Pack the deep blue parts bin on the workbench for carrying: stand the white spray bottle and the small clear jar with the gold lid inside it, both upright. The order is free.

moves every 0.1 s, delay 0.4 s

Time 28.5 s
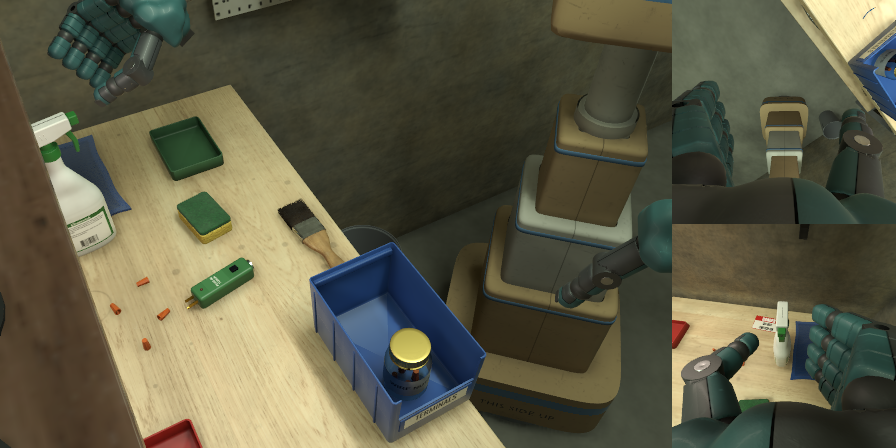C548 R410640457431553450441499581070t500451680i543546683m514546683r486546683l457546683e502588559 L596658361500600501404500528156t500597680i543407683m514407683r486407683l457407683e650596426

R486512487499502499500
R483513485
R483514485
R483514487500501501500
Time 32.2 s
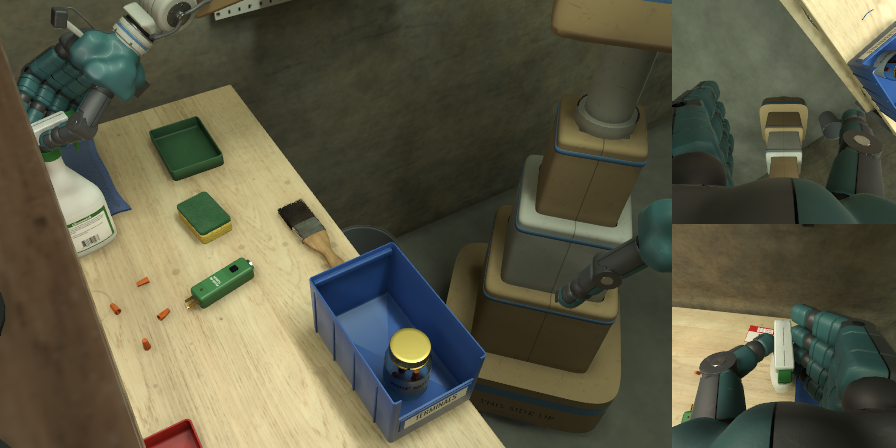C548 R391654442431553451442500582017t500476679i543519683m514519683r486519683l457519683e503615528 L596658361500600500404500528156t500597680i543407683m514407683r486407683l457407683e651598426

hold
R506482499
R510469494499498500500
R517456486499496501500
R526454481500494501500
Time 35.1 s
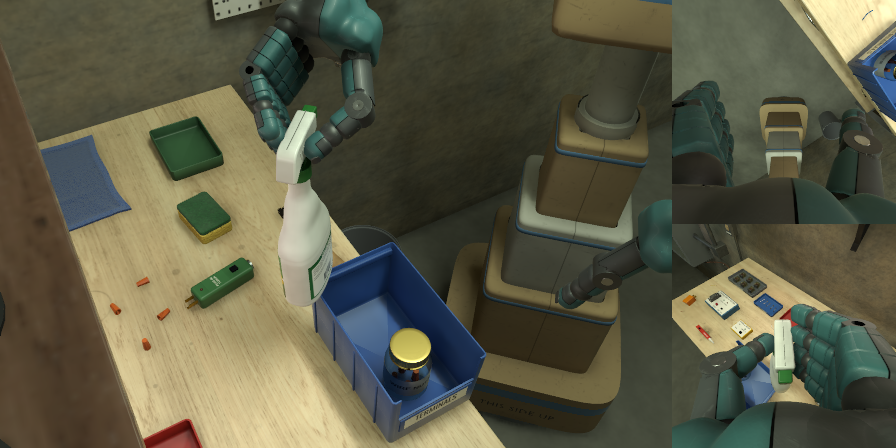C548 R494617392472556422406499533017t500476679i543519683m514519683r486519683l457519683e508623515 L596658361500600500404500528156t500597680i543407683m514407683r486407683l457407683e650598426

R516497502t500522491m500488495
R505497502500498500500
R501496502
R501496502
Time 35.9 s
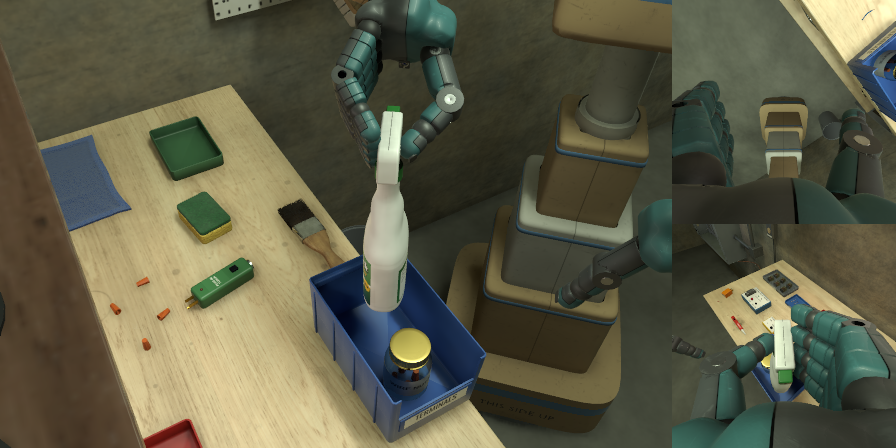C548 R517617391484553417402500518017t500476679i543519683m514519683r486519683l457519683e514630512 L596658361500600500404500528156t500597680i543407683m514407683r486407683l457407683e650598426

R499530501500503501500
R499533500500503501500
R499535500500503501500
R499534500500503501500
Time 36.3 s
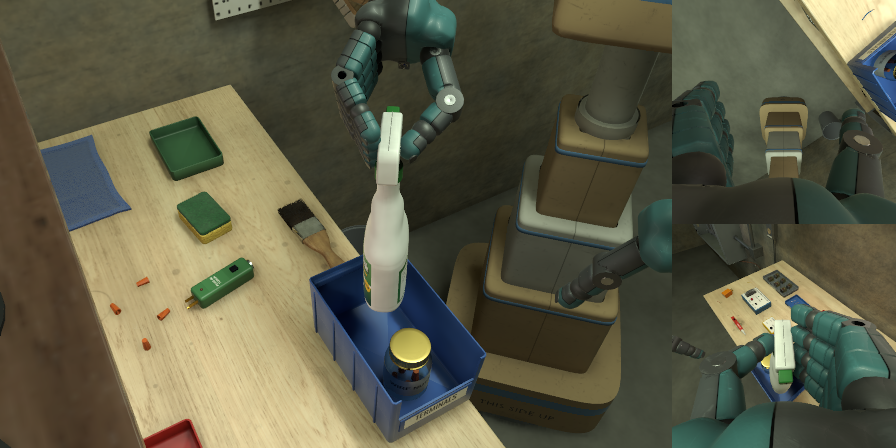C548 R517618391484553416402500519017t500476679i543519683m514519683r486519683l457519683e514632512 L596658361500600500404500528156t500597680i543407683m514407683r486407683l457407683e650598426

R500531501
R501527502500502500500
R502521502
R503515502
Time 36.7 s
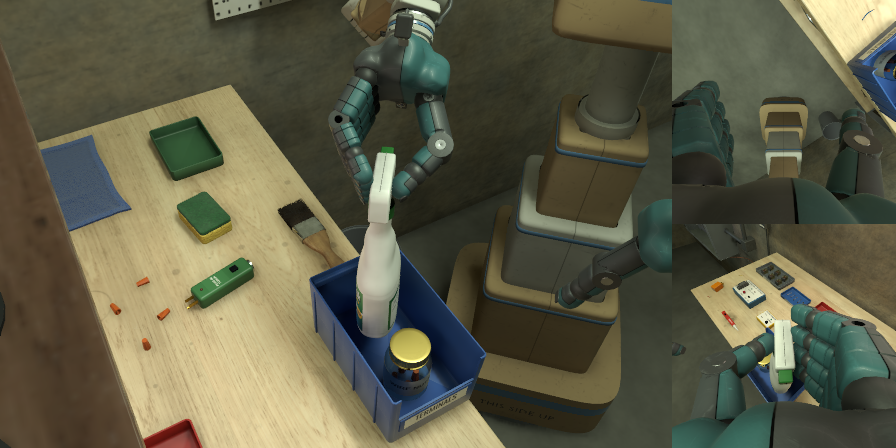C548 R516634390480553417403499523017t500476679i543519683m514519683r486519683l457519683e523644515 L596658361500600500404500528156t500597680i543407683m514407683r486407683l457407683e650598426

R502506502
hold
hold
hold
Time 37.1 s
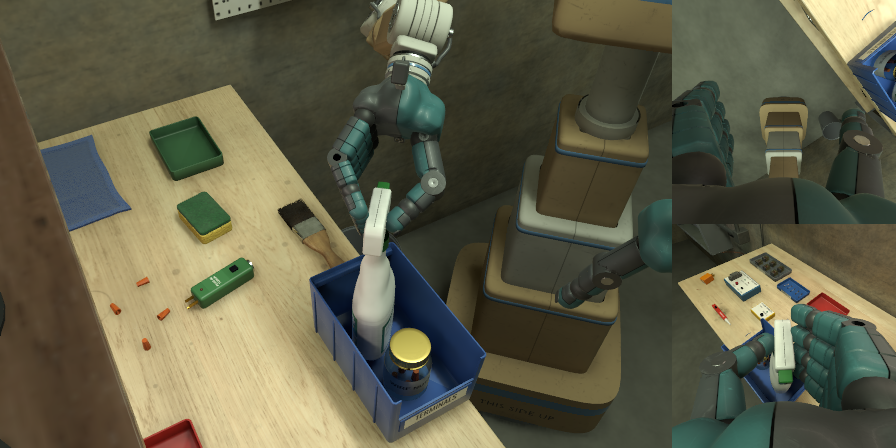C548 R515648390478553418403499526017t500476679i543519683m514519683r486519683l457519683e531652518 L596658361500600500404500528156t500597680i543407683m514407683r486407683l457407683e650598426

hold
Rm500487495r500487495
hold
R501497501
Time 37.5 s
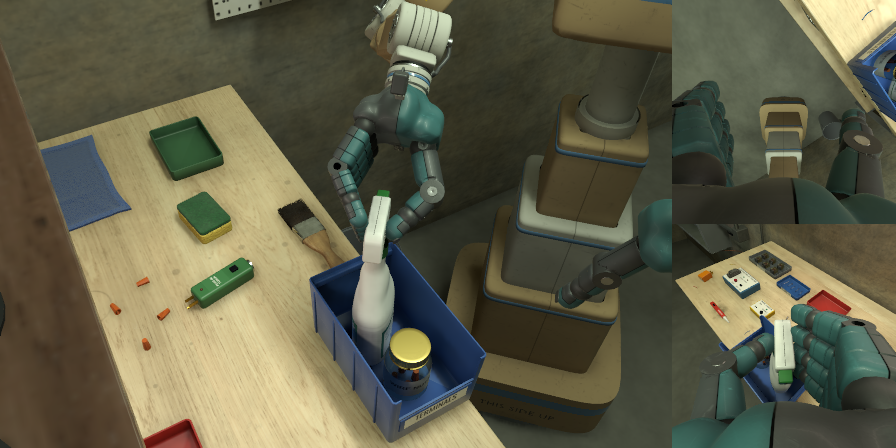C548 R515650390478553418403499526017t500476679i543519683m514519683r486519683l457519683e532653519 L596658361500600500404500528156t500597680i543407683m514407683r486407683l457407683e650598426

hold
hold
hold
R502497502
R502500502
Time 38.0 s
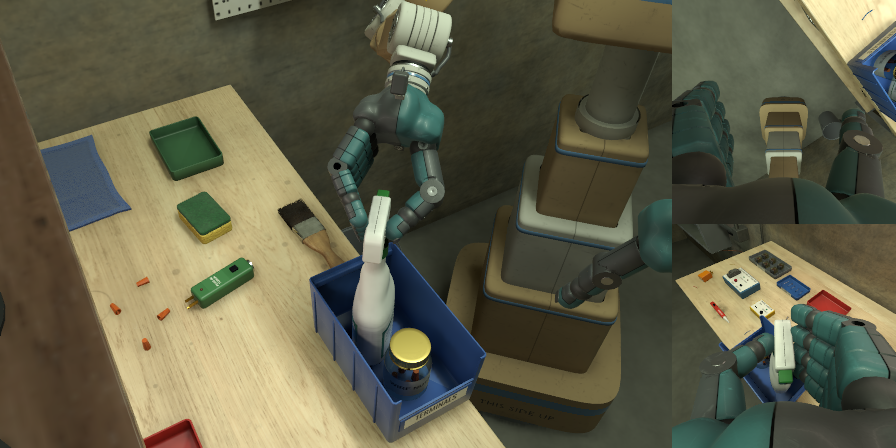C548 R515650390478553418403499526017t500476679i543519683m514519683r486519683l457519683e532653519 L596658361500600500404500528156t500597680i543407683m514407683r486407683l457407683e650598426

R502502502
R502502501
R502501501
R502501502
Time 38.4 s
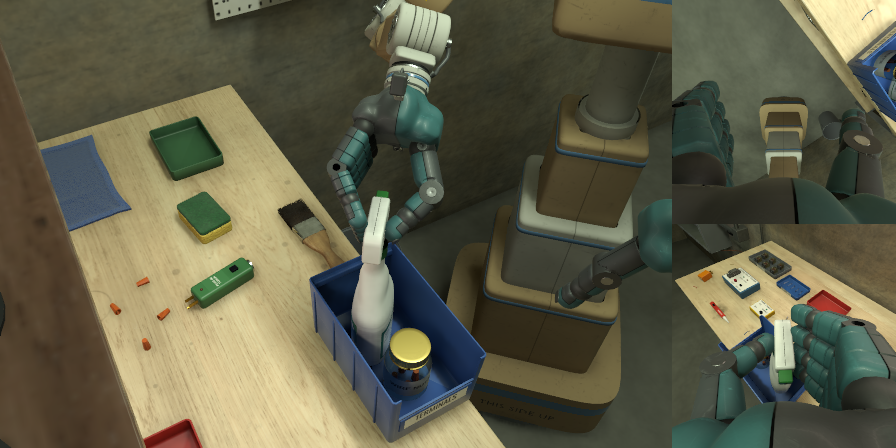C548 R515650390478553418403499526017t500476679i543519683m514519683r486519683l457519683e532653519 L596658361500600500404500528156t500597680i543407683m514407683r486407683l457407683e650598426

R502502502
R501504502
R501496502 L504498506
hold
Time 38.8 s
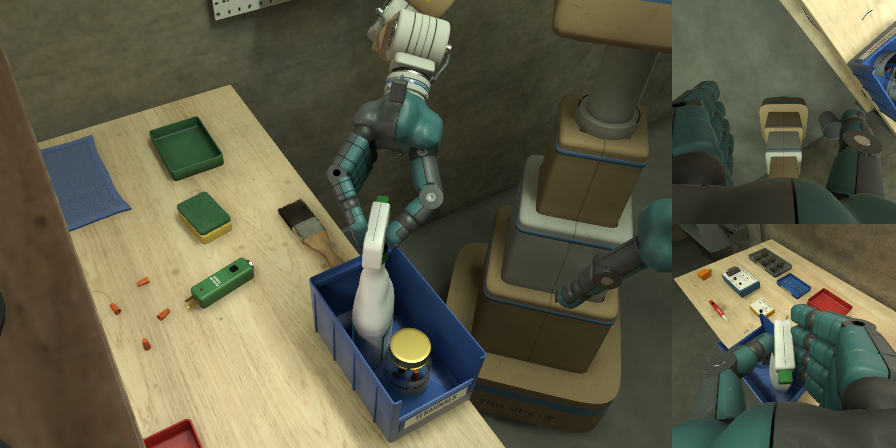C548 R515653390478553418403499526017t500476679i543519683m514519683r486519683l457519683e534654519 L596658361500600500404500528156t500597680i543407683m514407683r486407683l457407683e650598426

hold
hold
hold
Rt500521492
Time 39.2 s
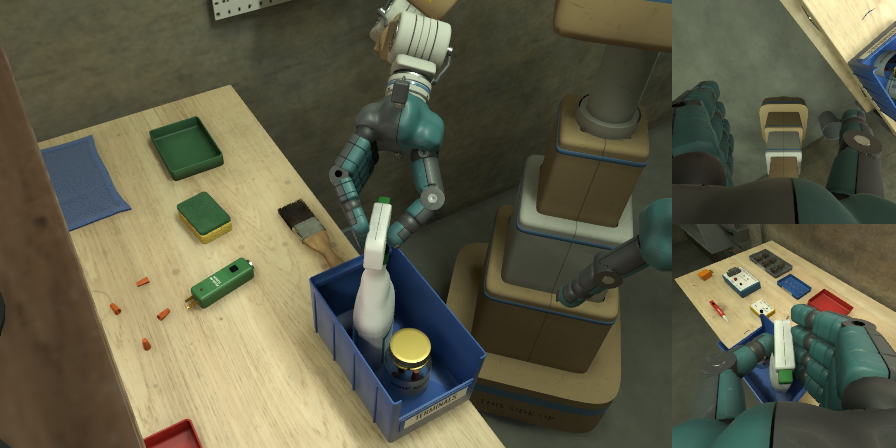C548 R516653390478553418403499525017t500476679i543519683m514519683r486519683l457519683e534655519 L596658361500600500404500528156t500597680i543407683m514407683r486407683l457407683e650597426

R501498501t500513496i500493498m500492497r500492497l500493498
Rt500502500i500499500m500499500r500499500l500499500
Rt500499500i500501500m500501500r500501500l500501500
Rt500499500i500502500m500502500r500502500l500502500
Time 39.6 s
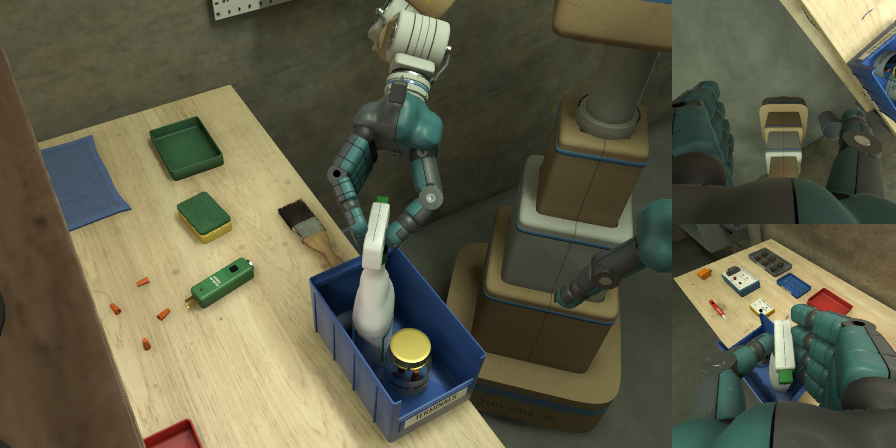C548 R515653390478553418403499526017t500476679i543519683m514519683r486519683l457519683e534654519 L596658361500600500404500528156t500597680i543407683m514407683r486407683l457407683e650597426

Rt500499500i500502500m500502500r500502500l500502500
Rt500498500i500503500m500503500r500503500l500503500
Rt500492500i500509500m500510500r500509500l500509500
Rt500483500i500514500m500516500r500515500l500514500
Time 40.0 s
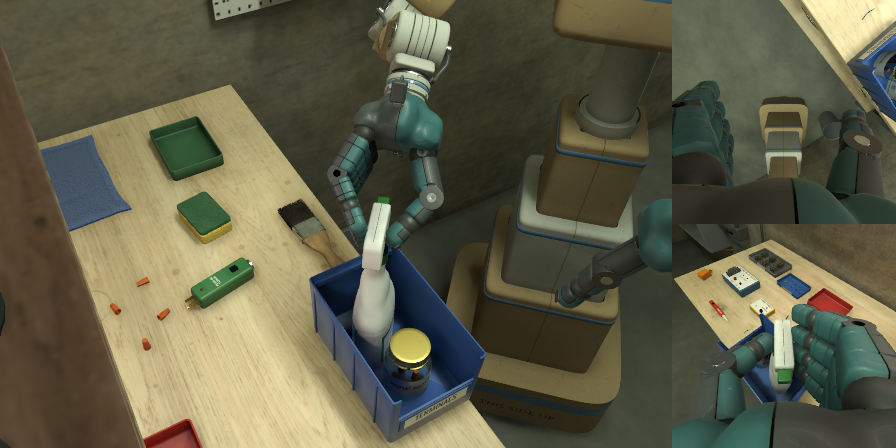C548 R515653390478553418403499525021t500474680i543521683m514521683r486521683l457521683e534654519 L596658361500600500404500528156t500597680i543407683m514407683r486407683l457407683e650597426

Rt500475500i500518500m500519500r500518500l500518500
Rt500469499i500519500m500520500r500519500l500519500
Rt500480500i500515500m500516500r500515500l500515500
Rt500492500i500510500m500510500r500510500l500510500
hold
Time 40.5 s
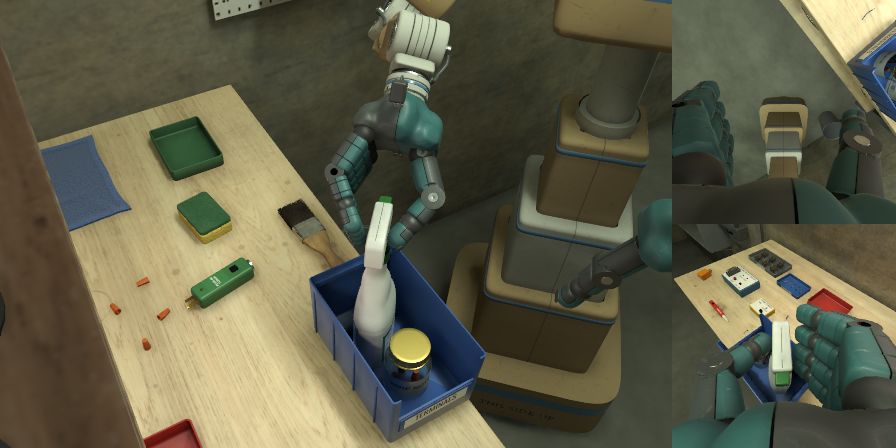C548 R515653390478553418403499525035t500468680i543529684m514529684r486529684l457529684e534654519 L596658361500600500404500528156t500597680i543407683m514407683r486407683l457407683e650597426

Rt500502501
R503494504
R505486513t500502500
R507477521
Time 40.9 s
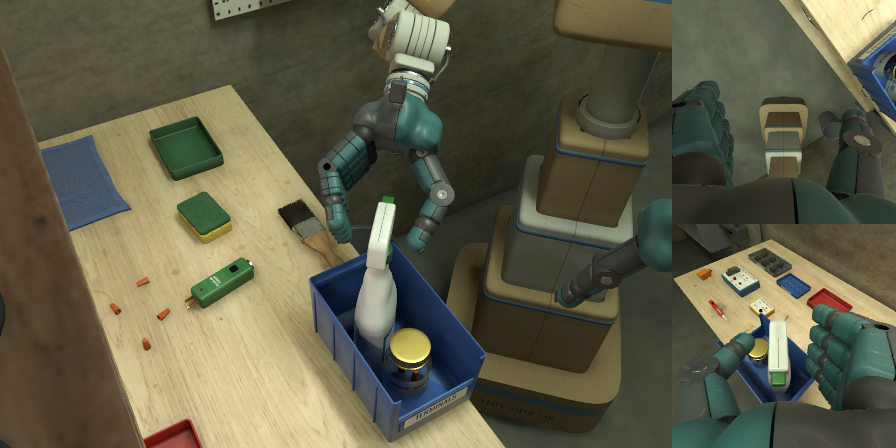C548 R515653390478553418403499526077t500445680i543548684m514548684r486548684l457548684e534654519 L596658361500600500404500528156t500597680i543407683m514407683r486407683l457407683e650597426

R508470528t500501500
R510466531
R510464533
R510463533
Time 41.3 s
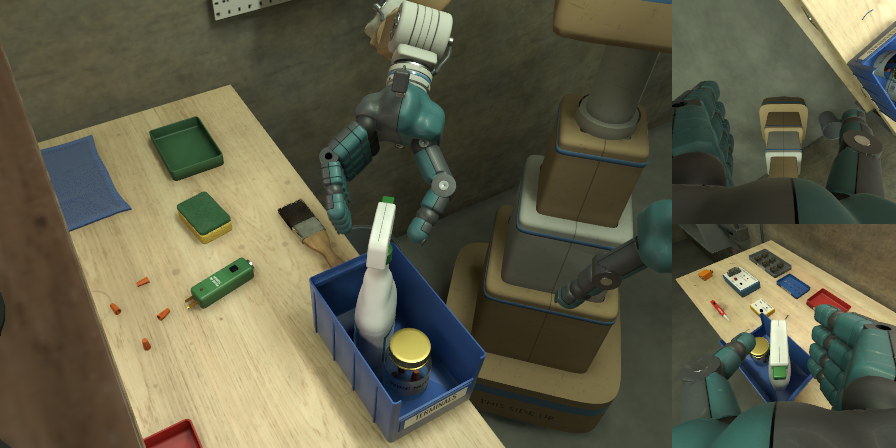C548 R516650393477553418403499526077t500446680i543549684m514549684r486549684l457549684e532654521 L596658361500600500404500528156t500597680i543407683m514407683r486407683l457407683e650597426

R509465531
R509470527
R508476521500499500500
R506483515
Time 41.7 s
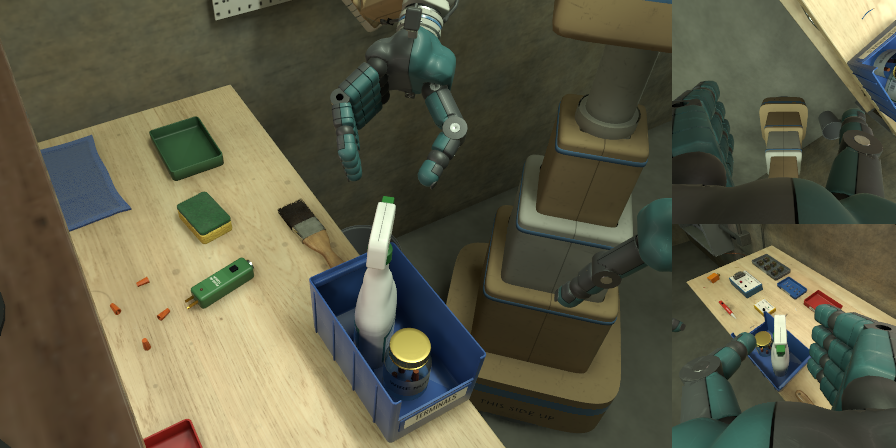C548 R520636407477552418403499526077t500447680i543549684m514549684r486549684l457549684e520644530 L596658361500600500404500528156t500597680i543407683m514407683r486407683l457407683e650597426

R503490508 L504498504
R502495503
hold
hold
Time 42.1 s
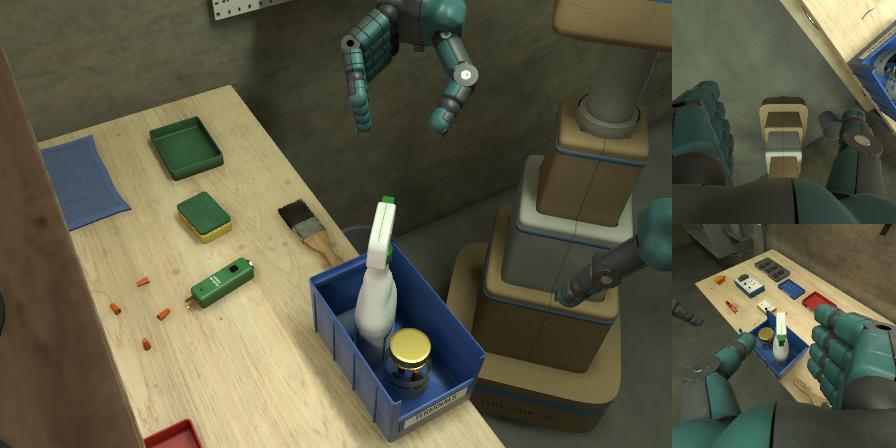C548 R523625417477552418403498526077t500447680i543549684m514549684r486549684l457549684e507622540 L596658361500600500404500528156t500597680i543407683m514407683r486407683l457407683e650596426

L505498506499500501500
hold
hold
hold
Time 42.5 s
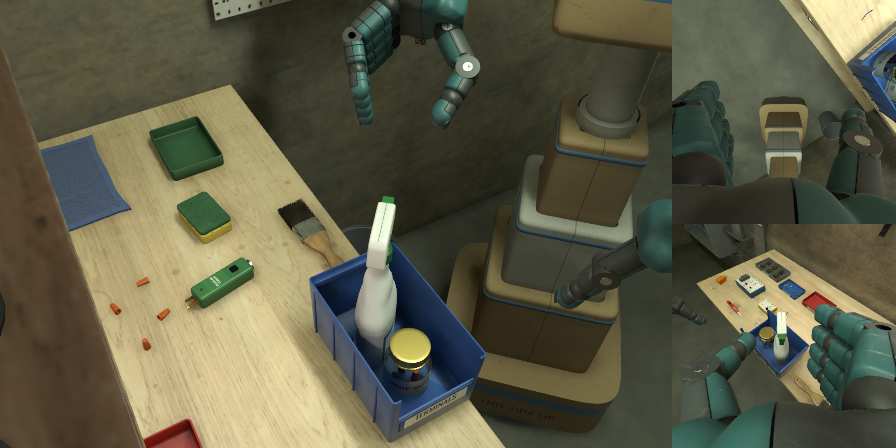C548 R523624418478552418403499526077t500447680i543549684m514549684r486549684l457549684e504616542 L596658361500600500404500528156t500597680i543407683m514407683r486407683l457407683e649594426

hold
hold
hold
hold
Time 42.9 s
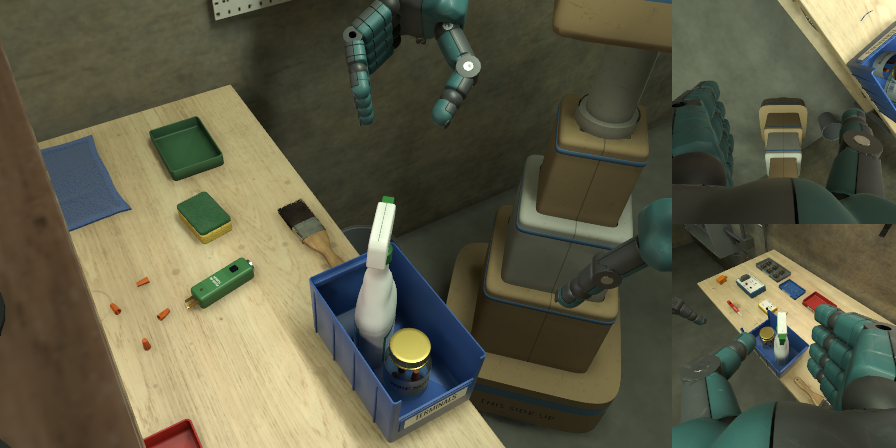C548 R523624418478552418403499525077t500447680i543549684m514549684r486549684l457549684e504616542 L596658361499600499404499528156t500597680i543407683m514407683r486407683l457407683e650598426

hold
hold
hold
hold
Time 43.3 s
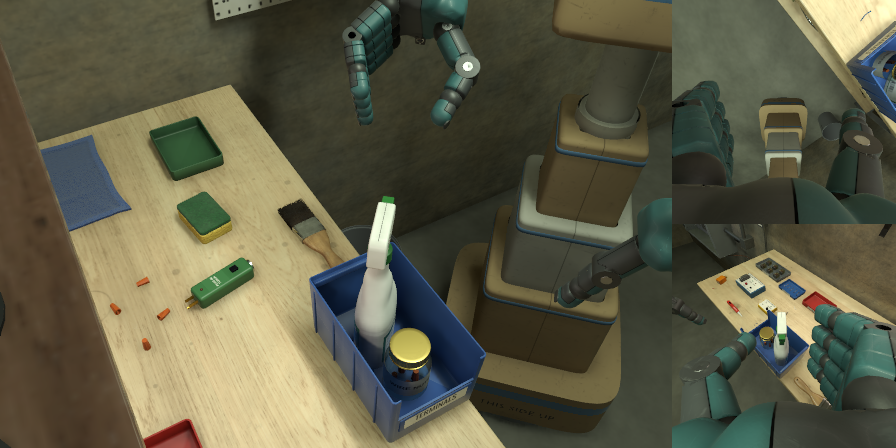C548 R523624418478552418403499525077t500447680i543549684m514549684r486549684l457549684e504616542 L596658361499600500404499528156t500597680i543407683m514407683r486407683l457407683e650598426

hold
hold
hold
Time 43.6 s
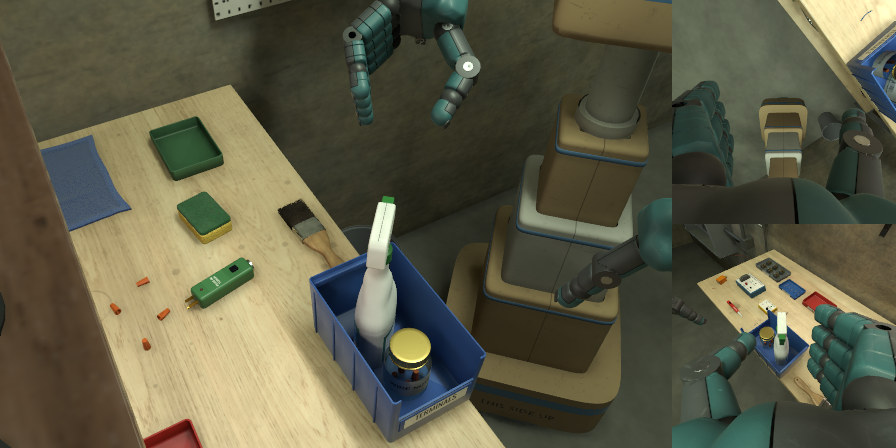C548 R523624418478552418403499525077t500447680i543549684m514549684r486549684l457549684e504616542 L596658361499600500404499528156t500597680i543407683m514407683r486407683l457407683e650598426

hold
hold
hold
hold
hold
hold
hold
hold
hold
hold
hold
hold
hold
hold
hold
hold
hold
hold
hold
hold
hold
hold
hold
hold
hold
hold
hold
hold
hold
hold
hold
hold
hold
hold
L504498504
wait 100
done
